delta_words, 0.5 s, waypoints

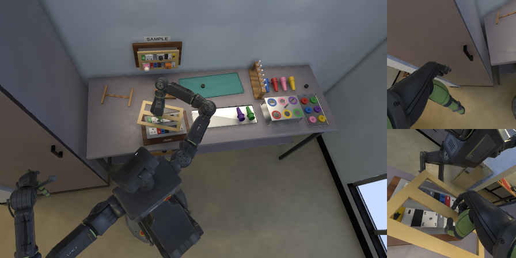R -65 1259 669, -1 100 2, -17 2 -99, 13, tips 17 27 107, 18 66 108, 6 45 63, -10 43 56, -22 42 51. L -550 1072 204, 0 100 0, 63 0 -78, 96, tips 15 12 123, 21 -106 124, 4 -106 125, -13 -107 122, -28 -104 102. Base. Camera 1377, 10 90 42, 99 -11 0

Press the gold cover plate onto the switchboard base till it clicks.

R right 36 down 26 near 23 tipnear 1 ccw 21 tipright 1 close 13t501516493i502486493m500500500r500500500l501500500 L right 0 B500500500
